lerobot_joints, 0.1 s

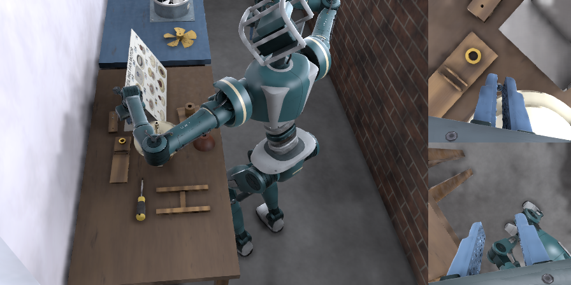R joints 113 60 -105 109 -77 91 -91, 427 -277 230, 1 1 -100, -66 -75 -1, 36. L joints 107 97 -110 115 -97 72 15, 384 460 142, 29 -2 -96, -7 -100 0, 8. Torso joints 348. Base. Camera -716 919 1371, 49 -41 -76, -62 -79 3
{"right_j1.pos": 113.2, "right_j2.pos": 60.1, "right_j3.pos": -104.8, "right_j4.pos": 109.2, "right_j5.pos": -77.3, "right_j6.pos": 90.8, "right_j7.pos": -91.1, "right_grip.pos": 33, "left_j1.pos": 107.3, "left_j2.pos": 97.4, "left_j3.pos": -110.0, "left_j4.pos": 115.1, "left_j5.pos": -97.5, "left_j6.pos": 71.7, "left_j7.pos": 14.9, "left_grip.pos": 7, "t1.pos": 348.3, "forward.pos": 0.0, "left.pos": 0.0, "turn_left.pos": 0.0}

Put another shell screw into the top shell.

{"right_j1.pos": 113.2, "right_j2.pos": 60.0, "right_j3.pos": -104.7, "right_j4.pos": 109.1, "right_j5.pos": -77.2, "right_j6.pos": 90.9, "right_j7.pos": -91.1, "right_grip.pos": 33, "left_j1.pos": 109.8, "left_j2.pos": 98.8, "left_j3.pos": -110.4, "left_j4.pos": 122.0, "left_j5.pos": -102.0, "left_j6.pos": 76.2, "left_j7.pos": 32.3, "left_grip.pos": 0, "t1.pos": 347.7, "forward.pos": 0.0, "left.pos": 0.0, "turn_left.pos": 0.0}
